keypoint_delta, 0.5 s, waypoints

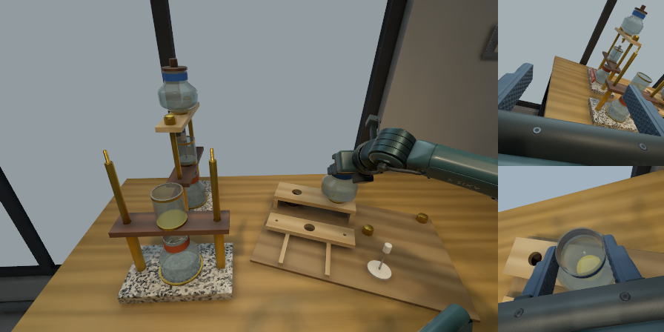R 246 313 553, -3 64 77, 100 0 4, 54. L -417 194 106, 8 7 99, 98 -16 -7, 110. Base. Head -28 29. Camera 463, 0 48 88, 100 0 0

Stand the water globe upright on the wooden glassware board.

R500502500489500500510500501 L500500500 E501500
